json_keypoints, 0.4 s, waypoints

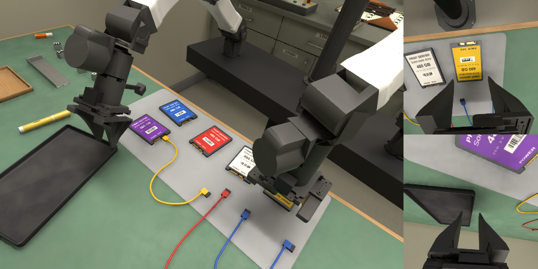R 620 -149 53, 53 22 -82, -40 92 -2, 36. L 376 185 44, -1 -1 -100, -12 99 -1, 75. Camera 750 266 477, -52 -50 -69, -75 65 10
{"right": {"points": [556.5, -174.6, 151.7, 631.5, -174.4, 53.9, 609.1, -123.1, 52.8]}, "left": {"points": [377.3, 185.7, 164.3, 370.8, 231.7, 43.9, 381.9, 137.3, 44.8]}}

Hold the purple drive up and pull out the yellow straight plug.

{"right": {"points": [561.9, -171.6, 121.6, 633.4, -168.9, 21.3, 610.4, -117.8, 21.9]}, "left": {"points": [363.1, 179.9, 140.2, 355.5, 226.4, 20.0, 366.3, 132.0, 20.4]}}
